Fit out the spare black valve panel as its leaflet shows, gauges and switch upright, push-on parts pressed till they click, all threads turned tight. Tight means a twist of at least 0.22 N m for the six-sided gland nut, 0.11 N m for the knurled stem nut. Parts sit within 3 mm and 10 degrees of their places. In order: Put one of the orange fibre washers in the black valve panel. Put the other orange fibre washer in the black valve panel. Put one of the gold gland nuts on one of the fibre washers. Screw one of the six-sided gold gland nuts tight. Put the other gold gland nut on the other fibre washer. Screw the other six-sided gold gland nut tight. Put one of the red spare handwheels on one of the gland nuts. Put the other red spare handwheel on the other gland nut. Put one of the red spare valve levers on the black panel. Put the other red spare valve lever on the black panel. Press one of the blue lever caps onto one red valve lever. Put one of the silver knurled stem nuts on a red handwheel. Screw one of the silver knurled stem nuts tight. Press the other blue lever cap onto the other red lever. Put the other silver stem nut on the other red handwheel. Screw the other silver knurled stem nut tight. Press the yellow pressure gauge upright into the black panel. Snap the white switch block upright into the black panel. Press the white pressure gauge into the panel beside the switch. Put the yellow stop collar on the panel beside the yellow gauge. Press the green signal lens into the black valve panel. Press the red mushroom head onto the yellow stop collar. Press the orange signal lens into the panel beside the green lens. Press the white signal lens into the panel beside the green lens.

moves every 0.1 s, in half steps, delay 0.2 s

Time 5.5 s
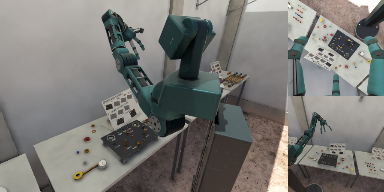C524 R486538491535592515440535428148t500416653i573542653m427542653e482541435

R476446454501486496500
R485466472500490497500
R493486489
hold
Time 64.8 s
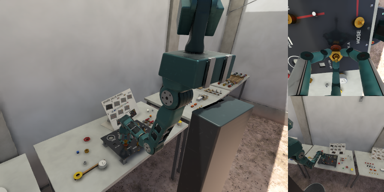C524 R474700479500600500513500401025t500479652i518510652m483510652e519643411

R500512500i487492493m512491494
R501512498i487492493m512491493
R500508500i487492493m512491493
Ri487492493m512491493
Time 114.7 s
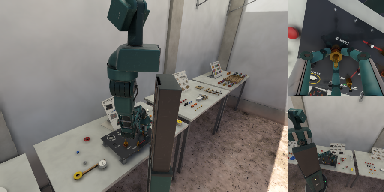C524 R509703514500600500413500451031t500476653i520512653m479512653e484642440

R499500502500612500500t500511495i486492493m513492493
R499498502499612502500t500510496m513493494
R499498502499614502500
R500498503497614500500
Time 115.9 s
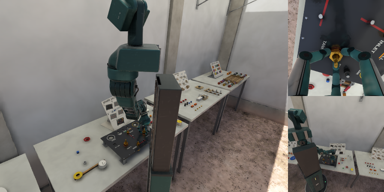C524 R509703515500600500428500570032t500476652i521512653m479512652e488628465

R500500497500386500500t500498500m498501500
R500500497501386498500
R500502497503386500500
R500502497502388501500t500499500
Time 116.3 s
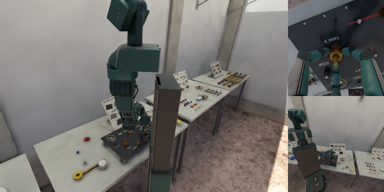C524 R509703514500600499402500483038t500473652i524514652m477514652e484639446

R500500500502390501500
R502500501503418500500t500504500i496498500m503498500
hold
Rt500504500i496498500
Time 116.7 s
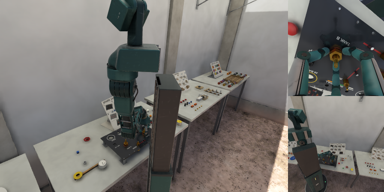C524 R509703514500600500440500420037t500473652i523513652m477513652e485643436

Rt500504500i499499500m503498500
Rt500504500i501500500m499500500
Rt500501499i496498498m502499499
Rt500505498i491495496m507496497
R498500499500524500500t500507497i488493495m510494496
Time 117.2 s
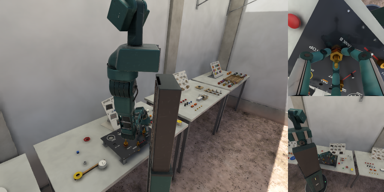C524 R509703515500600500442500419032t500477653i521512652m478513652e485643435

R498500499499564502500i490494496
R498500499499596502500t500507497
R497500500498608499500t500508496i489494495m510494495
R499500502498612499500t500510496i488493495m511494495
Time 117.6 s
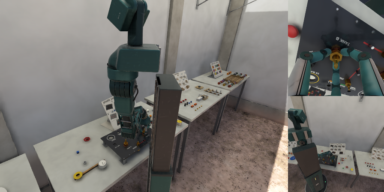C524 R509703514499600500420499440029t500477652i519511652m480512652e485643437

R499498502498612499500i487493494m512493495
R499498502500612500500
R499498502500612500500
R499498502499612502500
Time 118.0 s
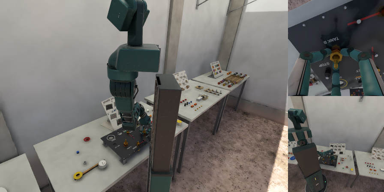C524 R509703514500600501404500526028t500478652i519511652m480511652e485636454

R499498502499612502500
R500498500499592502500t500505498i493496497m506496497
R502498501499552502500t500501500i499500500m501500500
R500498500499498502500t500499500i501500500m499500500
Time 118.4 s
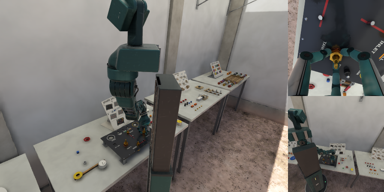C524 R509703514501600501449500586029t500478652i519511652m480511652e489627467

R499500502499440502500t500498500i501501500m499501500
R499500502499402502500t500498500m498501500
R498500499500388500500t500497500i502501500m498501500
R500500497500386500500i503502500m498501500
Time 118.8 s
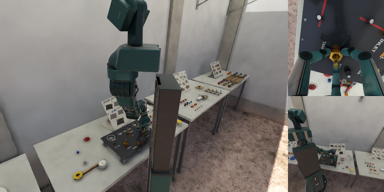C524 R509703515500600500424500565032t500475652i521512652m479512652e487630463

R500500497501386498500t500498500m498501500
R500500497503386500500
R498502499502386501500t500499500
R500502500500386500500
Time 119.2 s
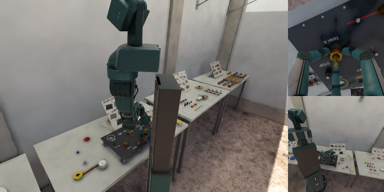C524 R509703514500600500401500487038t500473652i524514652m477514652e484639447

R500500500501388498500
R501500498503410500500t500504500i497498500m503498500
R500500500503454500500i496498500
R500500500502506501500t500504500m503498500
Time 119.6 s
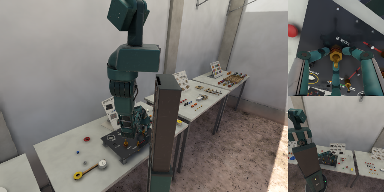C524 R509703514501600499438500422037t500473652i523514652m477513652e485643436

R498500499500556503500t500504500i496498500m504498500
R500502500499592502500t500501499i498499499m502499499
R499502502500608500500t500506497i494496497m507496497
R499500502501610498500t500509496i489494495m511494495
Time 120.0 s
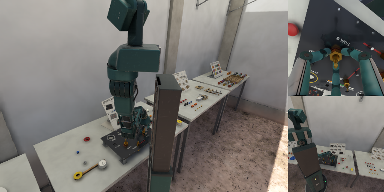C524 R509703514499600500417499445030t500476653i520511652m480512652e484642439

R500498500500612500500t500509497i488493495m511494495
R500498500498612499500t500509497m511494495
R502498501497612500500
R502498501499610502500
